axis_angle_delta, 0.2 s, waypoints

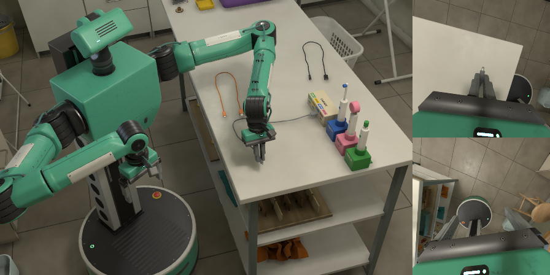R 461 -197 243, 0 0 -100, 0 -100 0, 110. L 544 259 69, 20 -12 -97, -48 -87 1, 9. Base. Camera 1314 -726 1345, -53 50 -68, 72 69 -6

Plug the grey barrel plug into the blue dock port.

right position: 0.0 0.0 0.0; rotation: -0.01 -1.00 0.01 0.1
left position: 0.6 3.1 0.1; rotation: 0.04 -0.03 1.00 9.5; gripper: 0.0
